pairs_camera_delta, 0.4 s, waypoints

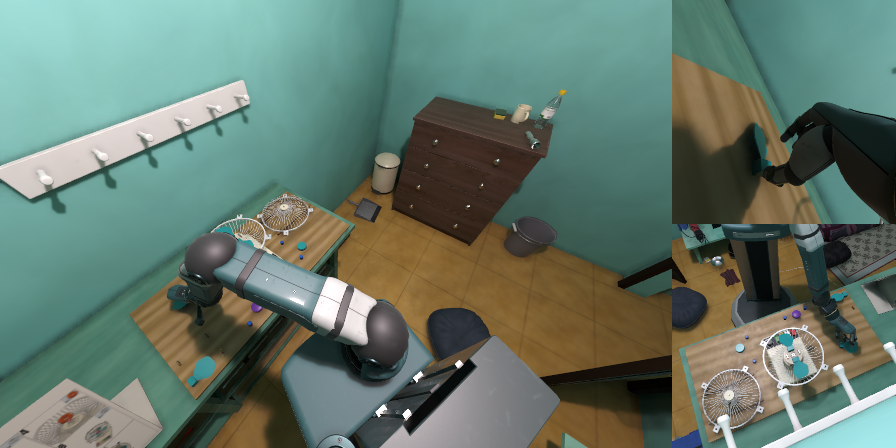R -569 274 850, -31 36 88, -94 -28 -22, 29, tips 15 16 125, 15 76 126, 6 44 74. Base. Camera 1666, 0 -64 -77

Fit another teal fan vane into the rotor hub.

position x=+15 y=-6 z=+7 rotation rx=-30.9 ry=+6.7 rz=+24.2 grip=-3 thumb thumb_x=+0 thumb_y=+3 thumb_z=+0 index index_x=+0 index_y=-2 index_z=+0 middle middle_x=+0 middle_y=+0 middle_z=+0 | base forward=+0 left=+0 turn_left=+0.0
